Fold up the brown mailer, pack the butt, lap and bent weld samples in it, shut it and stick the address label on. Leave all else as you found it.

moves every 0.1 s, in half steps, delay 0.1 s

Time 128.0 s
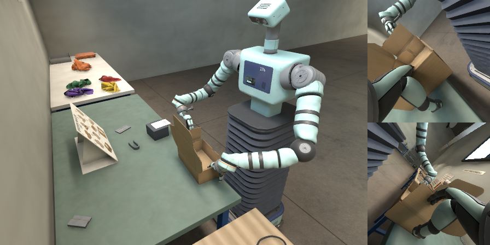C530 R502669515513590460528457414066t513500604i518578605m504580605e538643605 L531696449499600502547502412048t513491604i517430605m503430605e609634417

R507508445502484501500m500499500
R507516449504486502500
R507524456509492505500i499502500
R508528464514498508500
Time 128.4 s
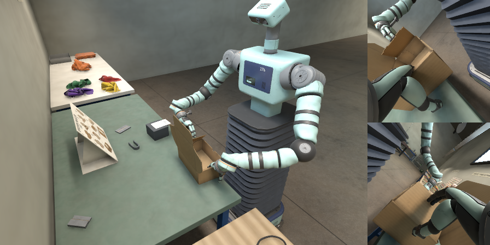C530 R503672504517592464538460417065t513500604i518578605m504578605e530643594 L531696449499600502547502412048t513491604i517430605m503430605e609634417

R508530472516500508500
R508530481516502508500m499501500
R504528488516502508500
R503528495516500508500
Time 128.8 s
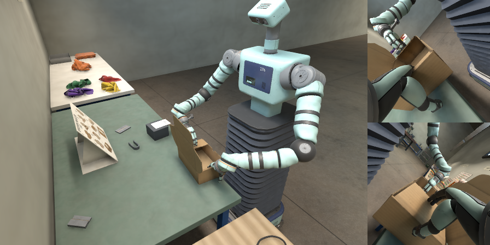C530 R504679499512596475540472413066t513500604i517579605m503578605e529644588 L531696449499600502547502412048t513491604i517430605m503430605e609634417

R501524498516500508500
R499520502516500508500
R497518505516500508500
R497518505515500506500
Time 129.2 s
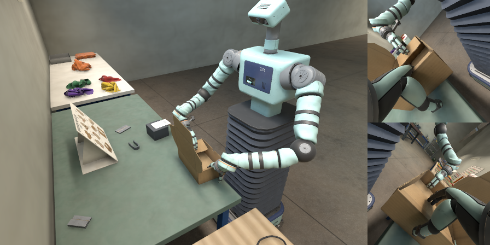C530 R504684499506599487542486410067t513500604i517579605m503579605e527643586 L531696449499600502547502412048t513491604i517430605m503430605e609634417

R496518507515500506500i501499500e498500490
R495516509516500508500
R495512509516500508500m501499501
R495510509515500506500
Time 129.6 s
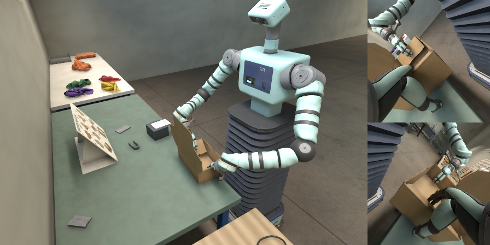C530 R503688502501600498542498409067t513500604i518579605m503580605e527643585 L531696449499600502547502412048t513491604i517430605m503430605e609634417

R496516507515500506500
R496522503514500508500i500498500
R498522499512500507500
R498518499511500506500m500498500
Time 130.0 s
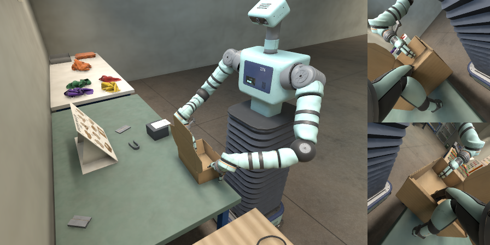C530 R502692503496600509542509410066t513500604i518579605m504579606e525642583 L531696449499600502547502412048t513491604i517430605m503430605e609634417

R498510499i500499501
hold
R499500502502500501500
Ri499499500
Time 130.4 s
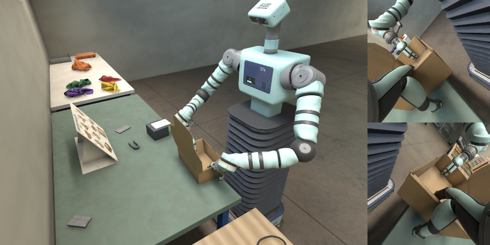C530 R502694503494599512542513410066t513500604i518578606m504579606e525642582 L531696449499600502547502412048t513491604i517430605m503430605e609634417

Rm499499500
Rt501508501i500501500m499500500
Rt503521501
Rt502519502i500499500m500499500
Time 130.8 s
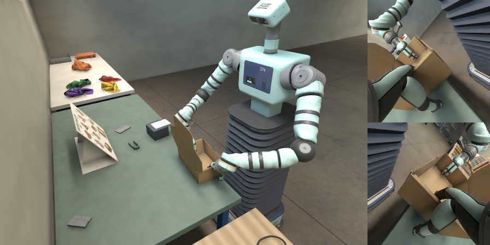C530 R502694503494599513542514410062t513504605i518579606m503579605e525642582 L531696449499600502547502412048t513491604i517430605m503430605e609634417

Rt502518501i500488501m500487500
Rt502517499i501485501
Ri503487501
Ri503487500
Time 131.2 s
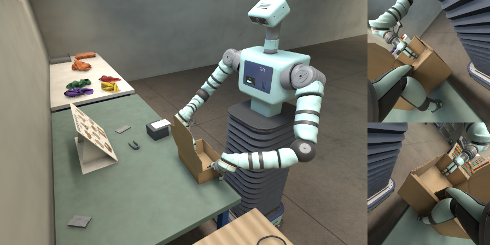C530 R502694503494599513542514410031t516527606i518571607m503571606e525642581 L531696449499600502547502412048t513491604i517430605m503430605e609634417

Rt500505499i502487499
Rt500510497i500486499
R501498503t499511496
Rt498512496i499488499
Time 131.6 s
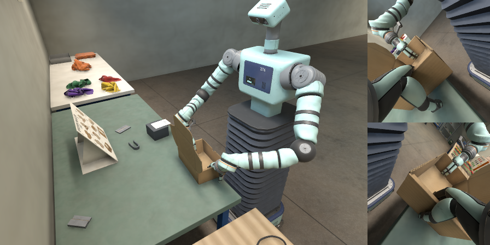C530 R502694503494599512541514410026t516530605i521567607m503568606e525642581 L531696449499600502547502412048t513491604i517430605m503430605e609634417

Rt497514495
Rt497516494
Rt498507497i497486497
R499498502496500498500t500515494i496478495m500493498
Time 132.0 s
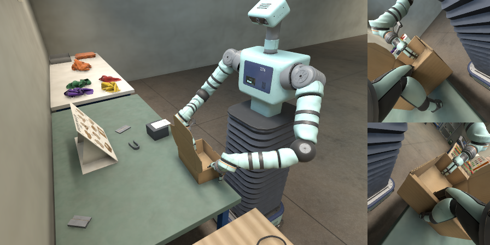C530 R502694503494599512541514410025t515531605i521568607m503569606e525642582 L531696449499600502547502412048t513491604i517430605m503430605e609634417

R499498502493500496500t501525488i497472492m501489497
R498498504491498495500t502529485i498471491m501489497
R499498502491500495500i499474492m500493498
R501498498489500494500i499480493m500497499
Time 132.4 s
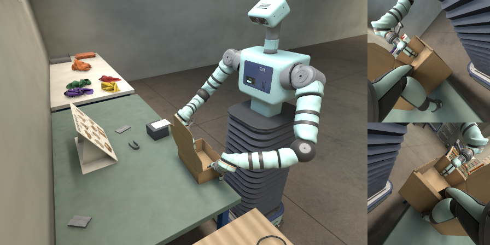C530 R502695504497600507542508409008t514536603i518554604m504559603e526643583 L531696449499600502547502412048t513491604i517430605m503430605e609634417

R502496496489500494500t503524487i499487496m500499500
R502494496491500495500
R503494495488500496500t503523487
R503496495488498496500
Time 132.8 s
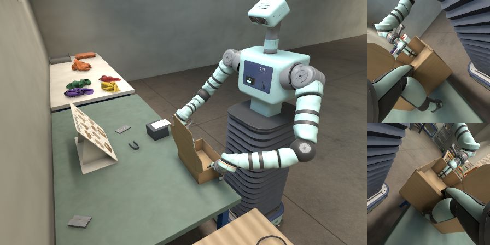C530 R501695504500600500541500409005t514538602i518554605m504557603e527643585 L531696449499600502547502412048t513491604i517430605m503430605e610634417

R505496496489498494500
R505496496489500494500i499485494
R503496495491500495500t503521488
R503496495491500495500
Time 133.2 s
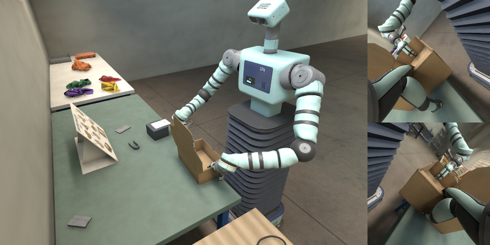C530 R501695505504600492541491409005t513538602i517554605m504557603e529644586 L531696449498600502547502412048t513491604i517430605m503430605e610634417

R503496495489500494500
R503496495488500496500
R503496495488500496500
R505496496489500494500
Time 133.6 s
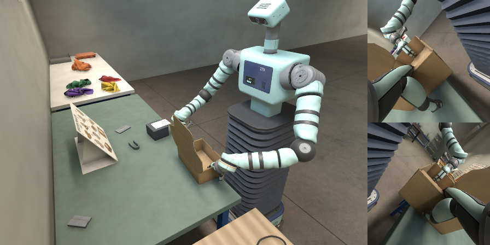C530 R501695504507599486541484410005t513538602i517553605m504557603e530645587 L531696449499600502547502412048t513491604i517430605m503430605e610634417

R502494496489500494500
R502494496
Rt502521488i500487495
hold
Rt503523487
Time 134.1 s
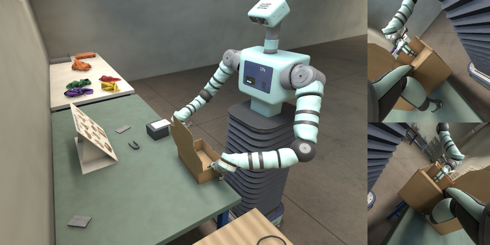C530 R501695504508598482540480411006t513536602i518552604m504557603e531645587 L531696449499600502547502412048t513491604i517430605m503430605e609634417

R503494499495498497500t502519490i500489496m500501500
R503498499493498496500t501514494i500493498m500503501
R501504498491500495500t500511496i500495499m500504501
R503510499491500495500t500509497i500497499m500504501
R502516501491498495500t499507498i500498500m500503501
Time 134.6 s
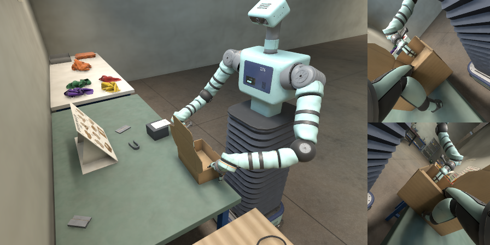C530 R502695504509597480540478411009t513535603i518552605m504560604e531646586 L532696449499600502547502412048t513491604i517430605m503430605e609634417

R501520503t499507498i500499500
R501522503t501507497i499497499m500502500
R499520502498500499500t501507498
R498520504504500502500t501506498m500501500
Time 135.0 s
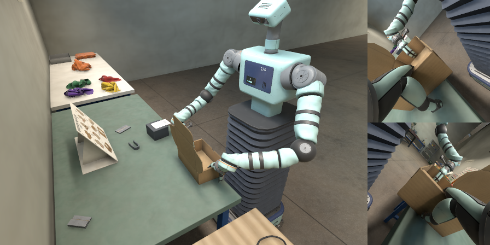C530 R502696504510597479540476412013t512533604i518552604m504563604e531646586 L532696449499600502547502412048t513491604i517430605m503430605e609633417

R500518504505498503500i500499500
R501518503505498503500
R501516503505498503500
R501516503507500504500t501504499m500501500
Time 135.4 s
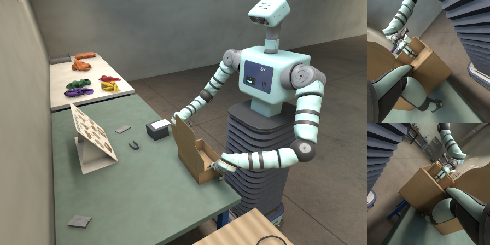C530 R501697504508598483541481411012t512534603i517553605m504564604e531646586 L532696449499600502547502412048t513491604i517430605m503430605e609634417

hold
hold
R501516503504498500500t501502499i500498499
R500518504508498502500t500501500i500499500
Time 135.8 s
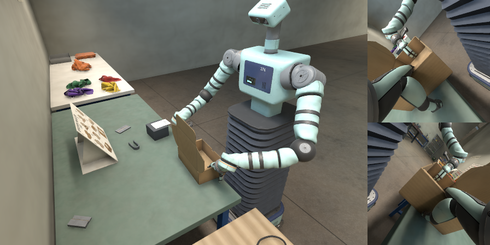C530 R501697504507599485541484410012t513535603i518553605m504565604e530645586 L532696449499600502547502412048t513491604i517430605m503430605e609634417

R500518504509500505500t500499500i500501500
R499516506511500506500t500498500i500501500m500501500
R498516508513500505500t500497500i500501500m500502500
R498516508515500506500t500497500i500501500m500503500
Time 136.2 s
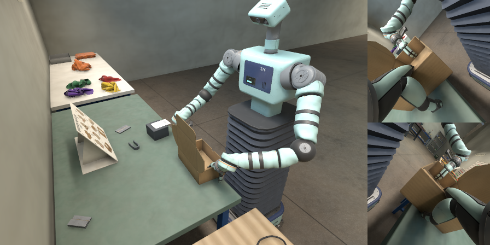C530 R501696505504600491541490409015t512533603i518557605m504566604e529644586 L532696449499600502547502412048t513491604i517430605m503430605e609634417

R498514508514498508500t500492501i500504500m500506500
R498514508514498508500t500481502i500510500m500511501
Rt500480501i500513499m500511500
Rt500484500i500512499m500506500
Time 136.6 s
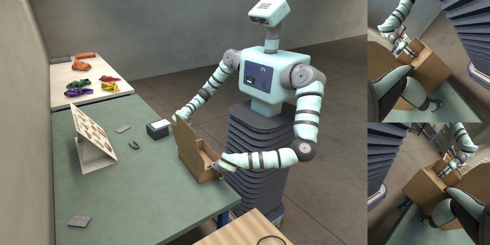C530 R501696506501600498542498409036t512521605i518565605m504574605e528643586 L532696449499600502547502412048t513491604i517430605m503430605e609634417

Ri500509499m500501500
Rm500497500
R499514502m500496500 L502514496496502498500
R497510501i500500501m500496500 L491510491496506498500
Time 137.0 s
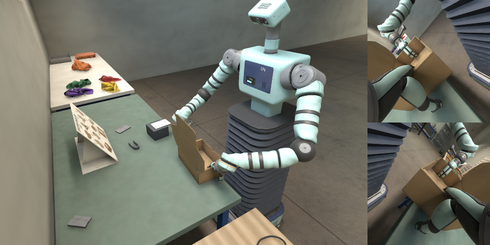C530 R501696506501600498542498409054t512510604i518576604m504576605e527643586 L532696449499600502547502412048t513491604i517430605m503430605e609634417

R496506498504498500500i500498501m500496501 L481504485497508496500
R495504493i500497500m500496500 L483504482
R491506486i500496500 L490504481
R486506475504498502500i500496501 L493504471498498499500
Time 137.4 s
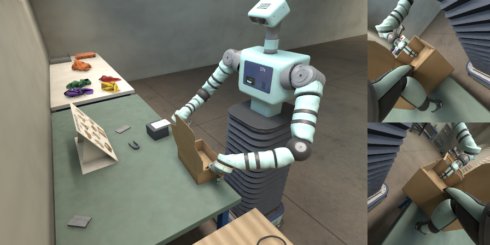C530 R500696505501600499543498410050t512510604i518574605m504571605e527643585 L528696447500600501543501410048t513491604i517430605m503430605e605633418

R483504464i500497500 L489506460
R479504455502496501500 L486504454500496500500
R474504450502496501500i500499500 L486504450498496499500
R473504449502496501500 L485504447498496499500
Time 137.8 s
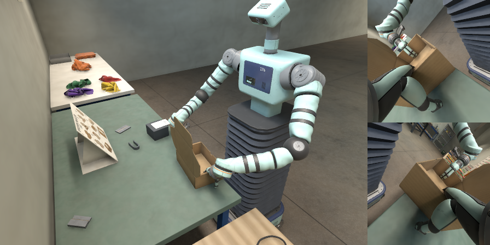C530 R495696496500600499545499411048t512509604i518570605m504570605e523642577 L525696439499600501545501411048t513491604i517430605m503430605e603631417

R473504449 L485506447
R477504454502498501500 L488506450498496499500
R480504460502498501500 L491506457499496497500
R486504472502498501500 L495506468i501500500
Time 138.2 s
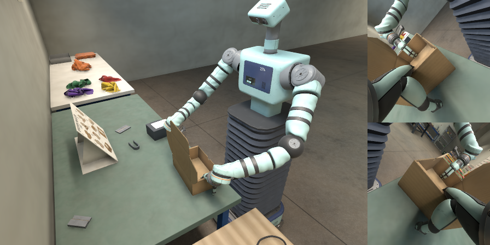C530 R490696486500600499547499412048t512509604i518570605m504570605e519637562 L521696429500600500547500412048t513491604i517430605m503430605e598629418

R491504484 L498506478500498500500
R495504493 L500506487
hold
hold
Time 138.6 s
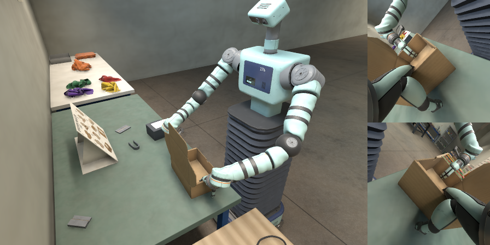C530 R488696482500600500548500412048t512509604i518570605m504570605e518635556 L520696425499600500548501412048t513491604i518430605m503430605e595628418

hold
R499470502 L505472496i499500500
R499434502 L505436496
R500412504 L504414497
R502404510500502500500 L509406500
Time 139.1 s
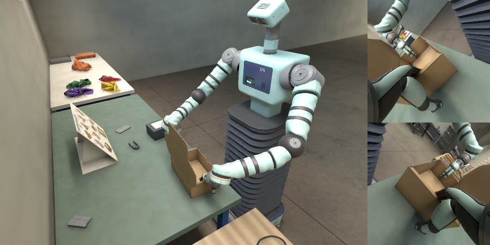C530 R487687482500600500548500412048t512509604i518570605m504570605e515633561 L520687424500600500548500412048t513491604i518430605m503430605e599624413

R496404520501508498500 L512400502
R490410531499512497500 L516398500
R483416545499518497500e483484550 L523400494
R475422559501526498500 L530402491
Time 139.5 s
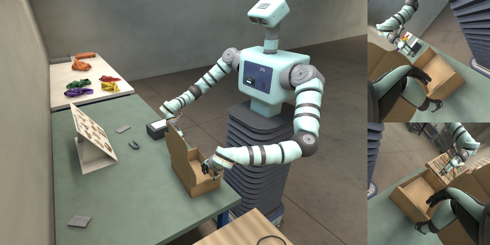C530 R486667487500600500541500409048t512509604i518570605m504570605e510629571 L523665424499600500548500412048t513491604i517430605m503430605e605615404

R472428569501530498500 L536404492
R469430574500532500500 L541404490
R470432577500534500500 L541404490
R470432577501534498500 L539410491
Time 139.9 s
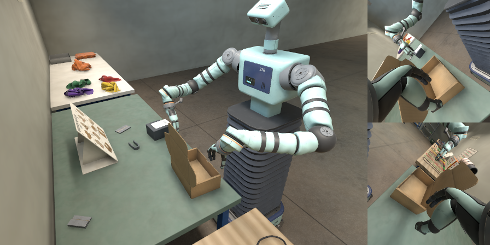C530 R480653500500600500522500402048t512509604i518570605m504570605e508625583 L529647422499600500548500412048t513491604i517430605m503430605e611606399

R468432576501534498500 L525444495
R467432575501534498500e499462561
R467434575501534498500e503462558 L501496498
R469432574500534500500
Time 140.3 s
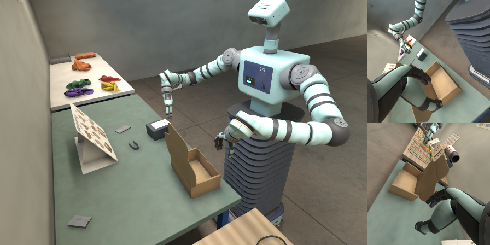C530 R474638517500600500496500400048t512509604i518570605m504570605e508617599 L535635421500600500548500412048t513491604i517430605m503430605e616599396

R471432575500534500500
R471430575500532500500
R471432575502532501500
R469432574503534499500e510448541
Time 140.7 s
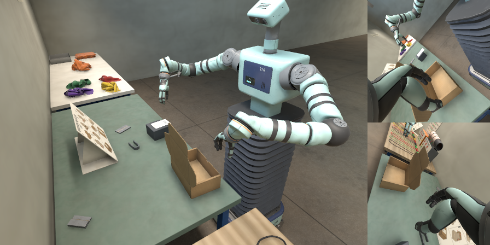C530 R467624533500600499470499405048t512509604i518570605m504570605e509606613 L535635421500600500548500412048t513491604i517430605m503430605e615599396

R469432574501534498500
R469432574500534500500
R471436571502532501500
R476442562502528501500
